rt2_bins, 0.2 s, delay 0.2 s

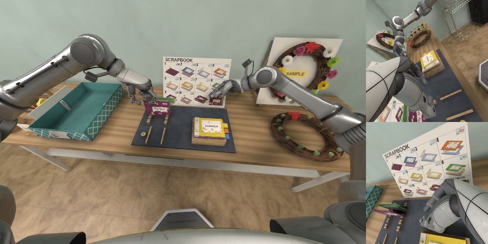R 637 -175 198, -11 84 -52, 92 -11 -38, 4, tips 16 36 134, 17 66 135, 7 47 80, -11 44 71. L 545 135 232, 1 0 -100, 1 100 0, 15, tips 16 -29 122, 18 -73 123, 7 -47 80, -11 -44 71. Base. Head -3 48. Camera 134 -4 568, 67 -3 -75, -5 -100 0

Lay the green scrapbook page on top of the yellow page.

0 145 166 119 126 101 128 245 128 128 128 128 128 128 128 128 128 128 128 128 132 156 132 127 127 131 217 128 128 128 128 128 128 128 128 128 128 128 128 128 128 128 128 128
